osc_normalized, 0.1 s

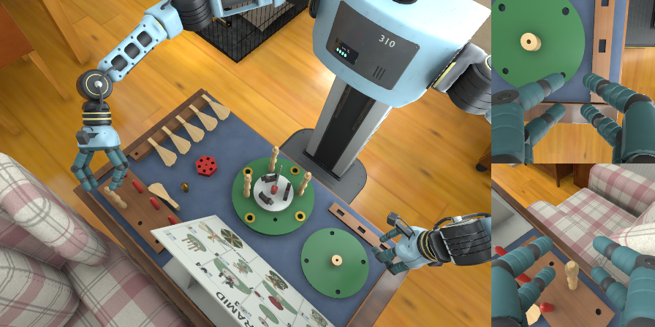R 727 -257 175, 58 58 -57, 71 -71 0, 39, tips 19 -28 132, 19 27 131, -19 28 131, -19 -28 131. L 378 323 114, 5 -24 -97, -100 0 -5, 17, tips 19 17 131, 19 -17 131, -19 -16 131, -19 16 131. Base. Camera 727 169 884, -34 -28 -90, -68 73 3

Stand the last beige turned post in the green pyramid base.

[0.000, 0.001, 0.002, 0.000, 0.000, 0.000, 0.30, 0.000, 0.000, 0.000, 0.000, 0.000, 0.000, 0.000, 0.000, 0.000, 0.000, 0.000, 0.000, 0.000, 0.000, 0.000, 0.000, 0.000, 0.000, 0.69, 0.000, 0.000, 0.000, 0.000, 0.000, 0.000, 0.000, 0.000, 0.000, 0.000, 0.000, 0.000, 0.000, 0.000, 0.000]
